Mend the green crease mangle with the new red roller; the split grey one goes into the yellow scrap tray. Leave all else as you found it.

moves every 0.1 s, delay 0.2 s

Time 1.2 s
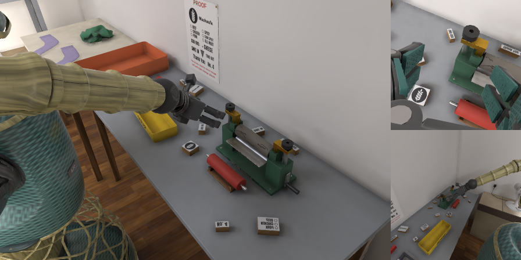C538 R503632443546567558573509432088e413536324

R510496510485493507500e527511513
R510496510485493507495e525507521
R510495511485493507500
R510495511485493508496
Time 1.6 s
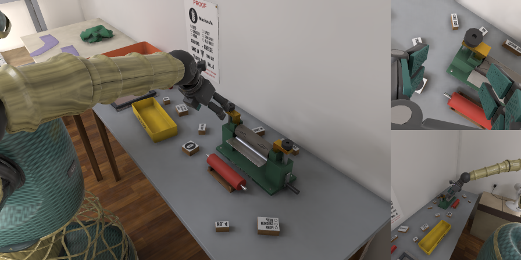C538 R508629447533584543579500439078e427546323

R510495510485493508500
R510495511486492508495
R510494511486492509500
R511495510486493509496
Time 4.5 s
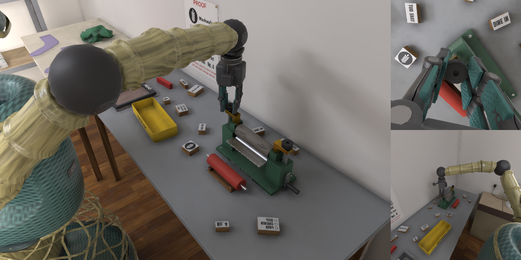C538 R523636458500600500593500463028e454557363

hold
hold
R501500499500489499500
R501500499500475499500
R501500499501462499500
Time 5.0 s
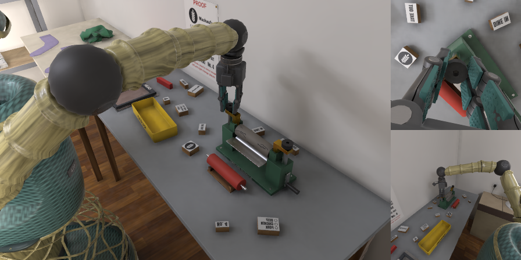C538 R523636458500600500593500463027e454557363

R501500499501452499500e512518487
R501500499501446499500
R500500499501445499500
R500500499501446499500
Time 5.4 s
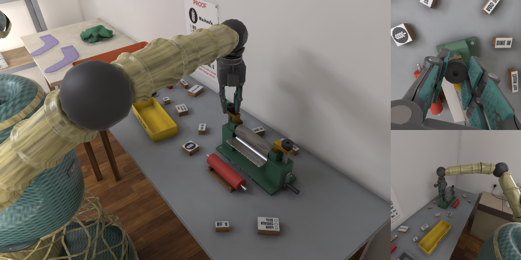C538 R523636459500600500599500515027e458563359

R500500498501446499500e510520490
R500500498501446499500
R500500498502446499500
R500500498502446500500
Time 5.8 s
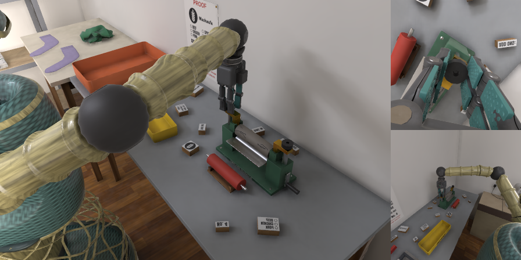C538 R523636459500600499556501583027e464573355

R500500498502446500500e508518492
R500500497501446499500
R500500497501448499500
R500500497501458500500
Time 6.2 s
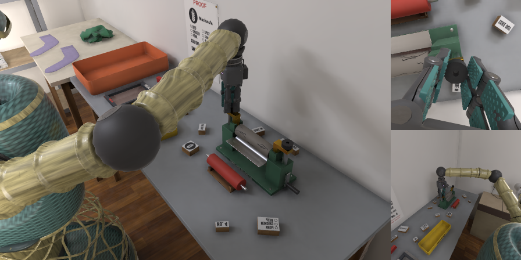C538 R523636459500600499478501598027e468581353

R500500497500469500513
R501500497500482500500
hold
hold
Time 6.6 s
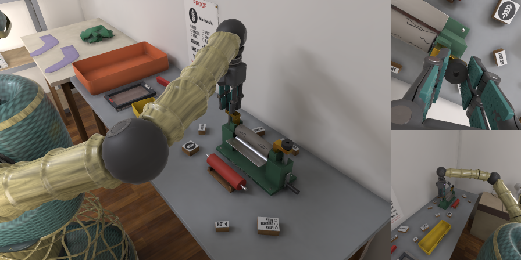C538 R523636459501600500424501565029e471587351

hold
R499500501500510501500
R499500500500522501500
R500499500500535500500
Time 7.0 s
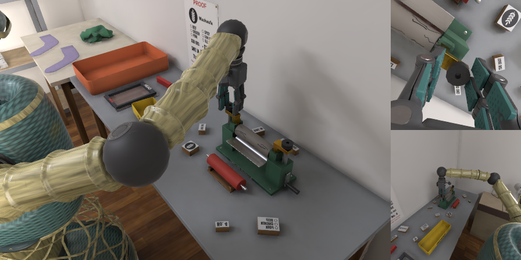C538 R523636458500600500421501561040e471588350

R500499500499546500500
R500500501499551500500
R500500501500553500500
R499500500500554501500
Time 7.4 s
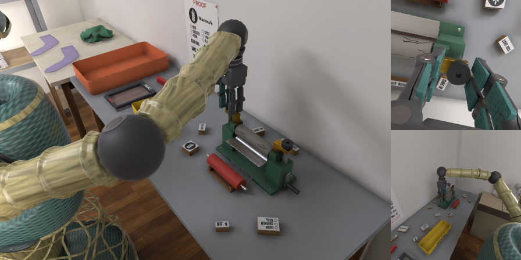C538 R523636458500600500461500592040e469583351

R499499500500555501500e489478507
R500499501499554500500
R500499501499554500500
R500500500500554501500
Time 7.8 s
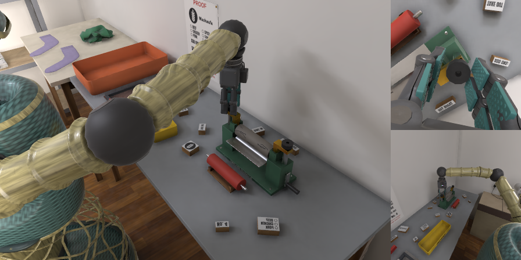C538 R523636458500600500540500592040e465575353

R500500500500554501500
R500499501499554500500e486476512
R499499501499554500500
R499499500500554500500
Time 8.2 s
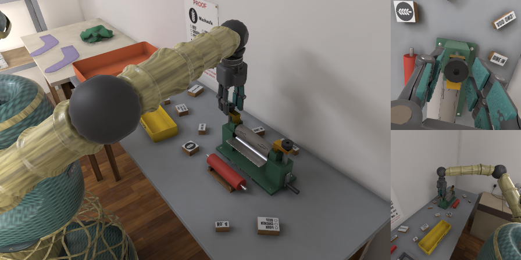C538 R523636458499600500594501533040e460566357

R500500500500555500500e484478516
R500499501499554500500
R500499501499554500500
R500500500500554500500e482479522
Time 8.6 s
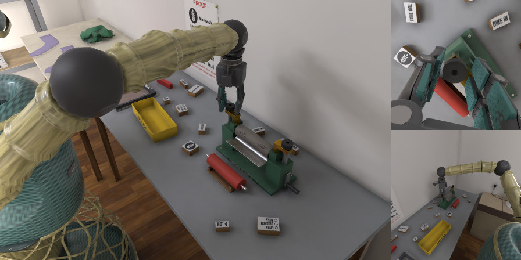C538 R523636458500600500588500453040e453556363

R500500500500554500500
R500499501500554500500
R500499501500554501500e481481528
R500500500500554501500
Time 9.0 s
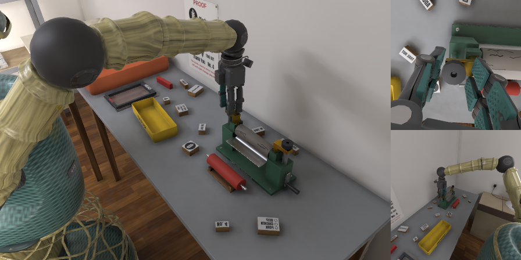C538 R523636458500600500526500403040e445547373

R500500501499553500500
R500500500499553500500
R500499500500552500500
R500499500500551501500
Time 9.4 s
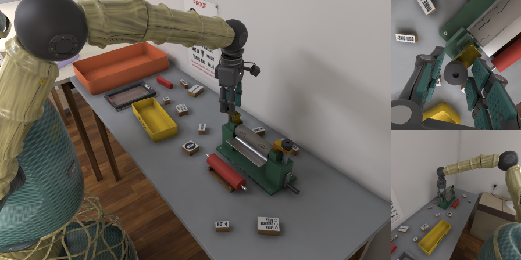C538 R523636458500600500438500422040e434539388

R500500500499551501500
R500501500499545501500e503502496
R499500501500535500500e505503491
R500499500500521500500e504502491
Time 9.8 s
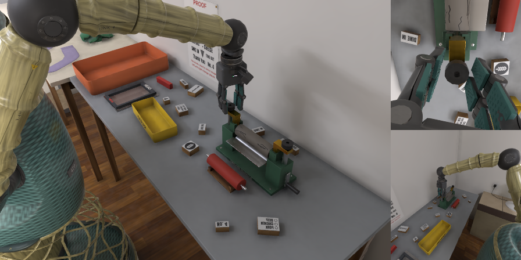C538 R523636458500600500402500479040e432537392

R500500499500508500500
hold
R499500501500500500480
hold
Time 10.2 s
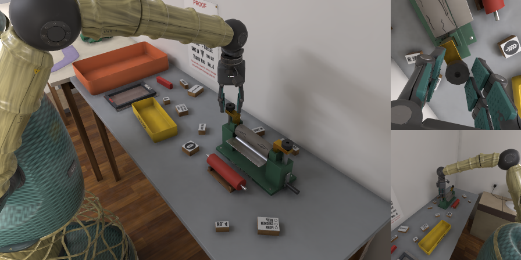C538 R523636458500600500401500514040e434538389

hold
hold
hold
hold
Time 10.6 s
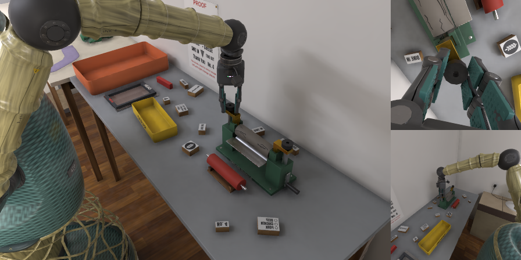C538 R523636458500600500401500514029e434538389

R501500500500489500500e512508481
R501500500500475500500e525518460
R501500499501461500500e535531445
R501499499501451500500e534534450
R501499499502447500500
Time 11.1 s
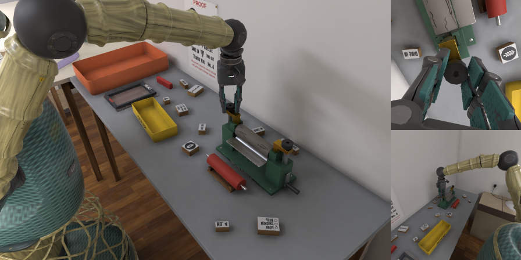C538 R523636458500600499401500488029e443545376

R501499499502445500500
R501499499501445500500
R501499499501445500500
R501499499502445500500
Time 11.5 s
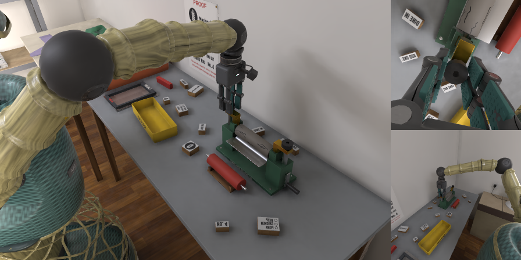C538 R523636459500600499432499427029e451554366

R501499498502446500500
R501499498502446500500
R501499498502445500500
R501499498502449500500e507512491
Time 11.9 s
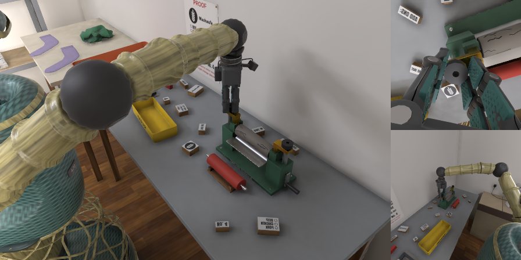C538 R523636459500600499507499400029e458564359

R501499498502452500500
R501499498501452500500
R501499498501449500500
R501499498501446500500
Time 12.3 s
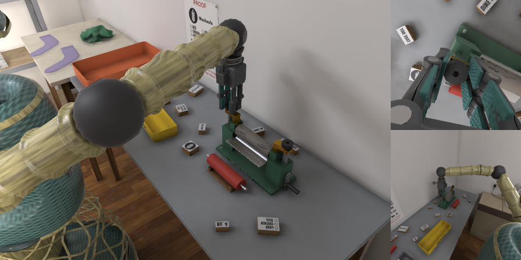C538 R523636459500600499575499434029e462570356

R501499498501445500500
R501499497501445500500
R501499497501446500500
R501499497501448500500
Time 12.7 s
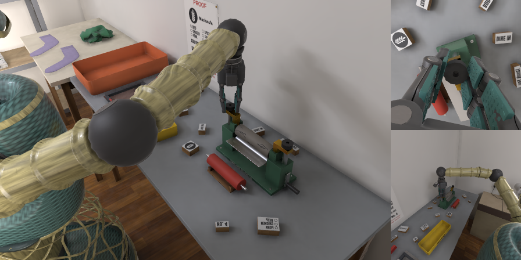C538 R523636459500600499600500507029e467579353

R501499497501448500500
R501499497501448500500
R501499497501448500500
R501499497501448499500
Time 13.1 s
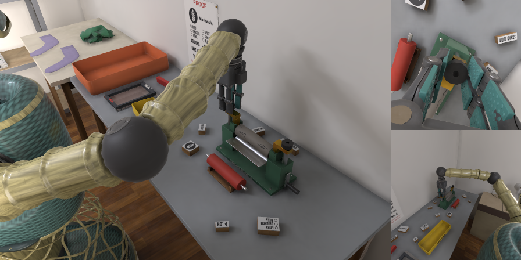C538 R523636459500600499565501576029e471587351

R501499497502448499500
R501499497502447500500
R501499497501447500500
R501499497501450500500
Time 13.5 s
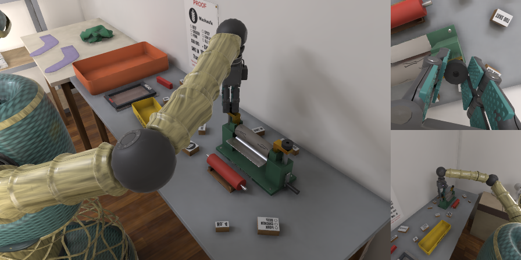C538 R523636459500600499482501598029e474595351

R501499497501460500500
R501499497501471500512
R501499497501484500500
hold
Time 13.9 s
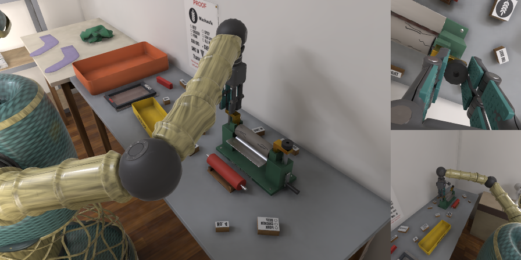C538 R523636459500600499429501570029e475599351

hold
R499500501500503500500
R499500500500513500500
R500500500500524500500
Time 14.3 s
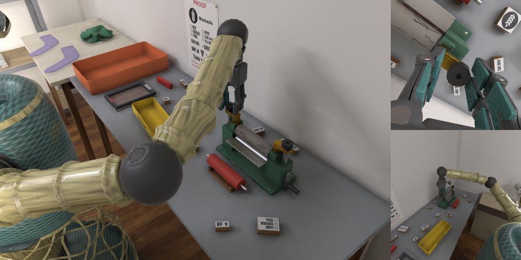C538 R523636458500600500420500560041e476600350

R500500500500537500500
R500500501499547501500
R500498500499551501500
R499499500500552500500
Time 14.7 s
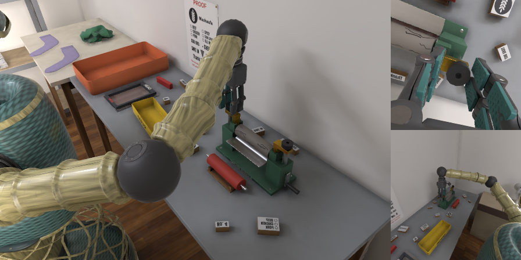C538 R523636458500600500446500584041e475597350

R499499500500551500500
R500500500500551501500
R501500501499551500500
R500499501499551500500
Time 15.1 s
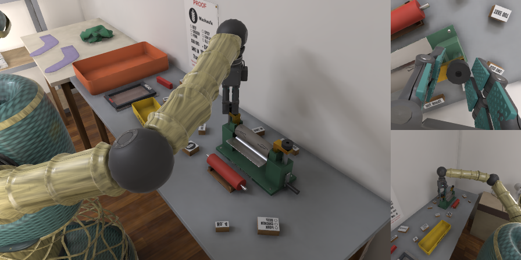C538 R523636458500600500521500598041e472590350

R499499500500552500500
R499500500500552501500
R500500500500552501500
R500499501499553500500
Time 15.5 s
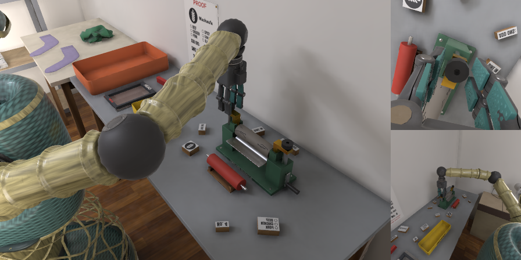C538 R523636458500600500583500555041e469583351

R500499501499554500500
R500499501500553500500
R500500500500554500500
R499499500500554501500
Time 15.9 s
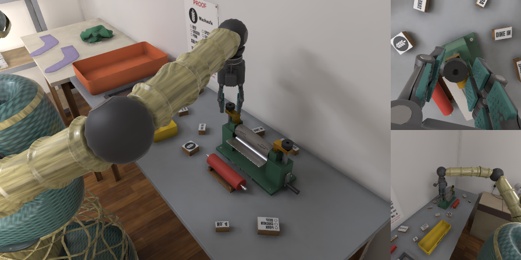C538 R523636458500600500598500478041e465575353

R499499500499554501500
R500500500499554500500
R500500501499554500500
R500499501500554500500
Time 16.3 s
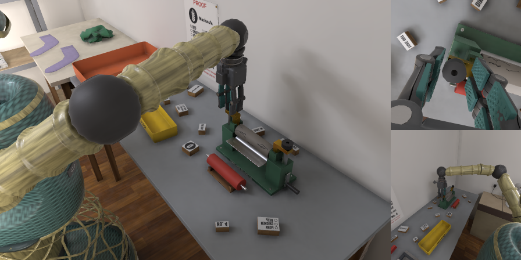C538 R523636458500600500550500414041e460566357

R500499501500554500500
R500499500500554501500
R500499500499554501500
R500500501499553500500
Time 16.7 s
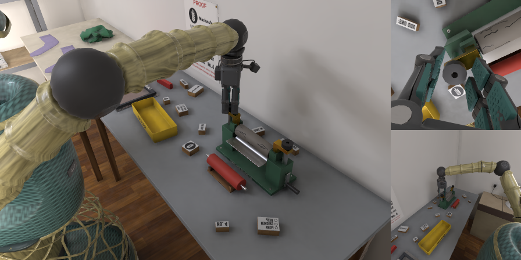C538 R523636458500600500471500404041e454557363

R500500501499554500500
R499499500500554500500
R500499500500547500500e488489514
R500500500500535500500e497498504
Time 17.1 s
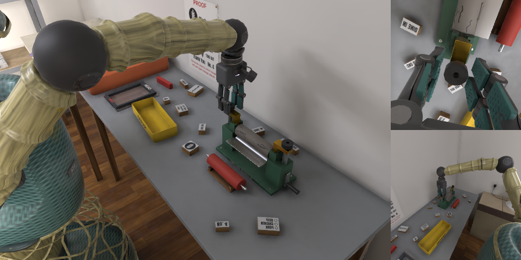C538 R523636458500600500410500456041e446548371

R501500500500522500500
hold
hold
R499500500500500500479
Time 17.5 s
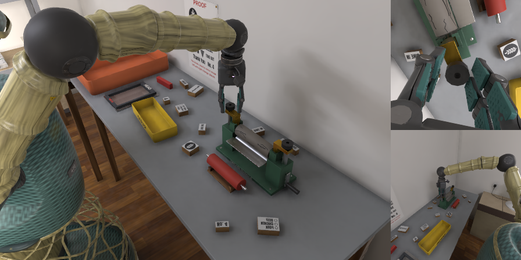C538 R523636458500600500401500511041e443545375

R500501499
hold
hold
hold
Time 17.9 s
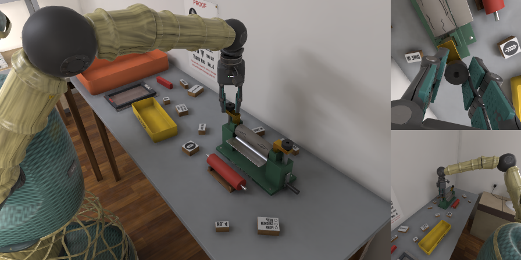C538 R523636458500600500401500512028e443545375

R501500500499500500492
hold
R501500500500500500500
hold
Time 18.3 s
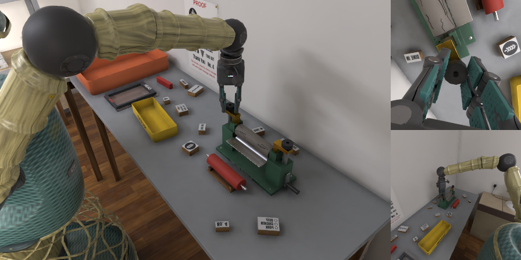C538 R523636458500600500401500512027e443545375

hold
R501500499500493500500
R501500499500481500500
R501500499500467500500
R501500499500455500500
R501499499501448499500
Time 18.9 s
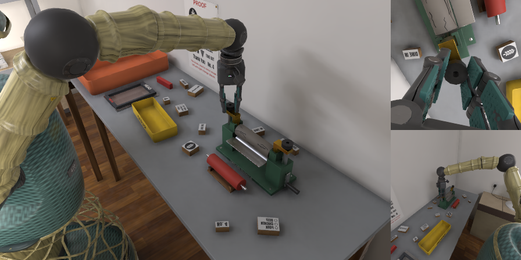C538 R523636458500600500400500499027e444546374

R501499499501446499500
R501499499501445499500
R501499499501445500500
R501499499502446500500
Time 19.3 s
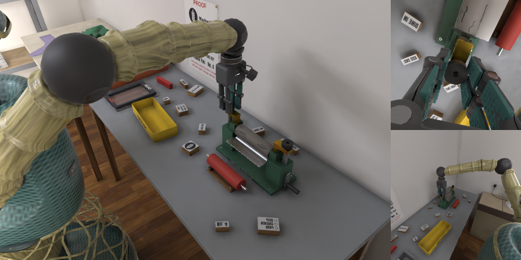C538 R523636458500600499427499431027e452554365

R501499499502445500500
R500499498502445499500
R500499498502446499500
R500499498501446500500
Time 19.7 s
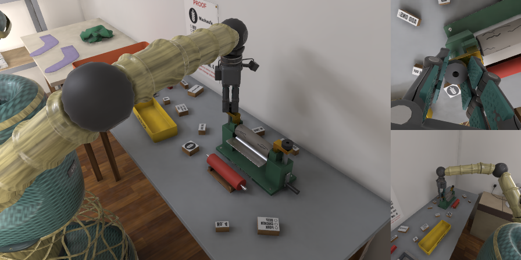C538 R523636459500600499501499400027e459564359

R500499498501445500500
R500499498501445500500
R501499498501446500500
R501499497501446500500
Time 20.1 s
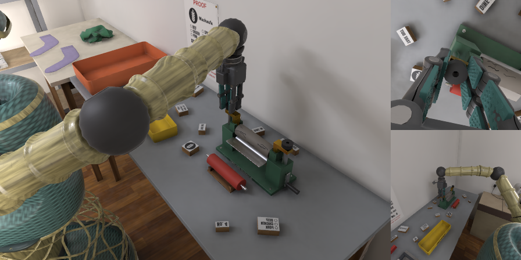C538 R523636459500600499574499433027e464574354

R501499497501448500500
R501499497501448500500
R501499497501448500500
R501499497501448500500
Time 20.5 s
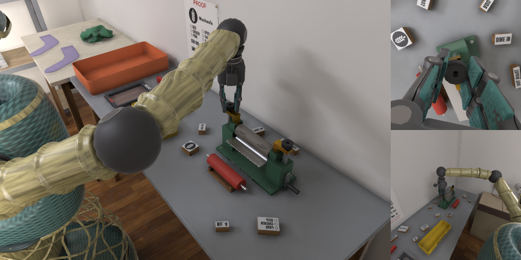C538 R523636459500600500600500508027e469582352

R501499497501448500500
R501499497500448499500
R501499497500448499500
R501499497501448499500
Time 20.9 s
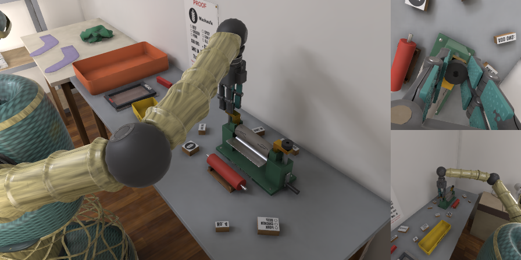C538 R523636459500600500565500576027e472590351

R501499497501448499500
R501499497501449499500
R501499497501448499500
R501499497501449499500
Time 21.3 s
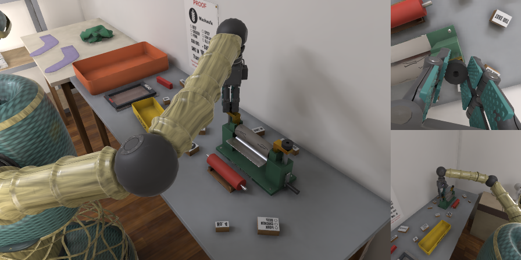C538 R523636459500600499492501600027e474596351

R501499497501458500500
R501499497501470500513
R501499497501484500500
hold
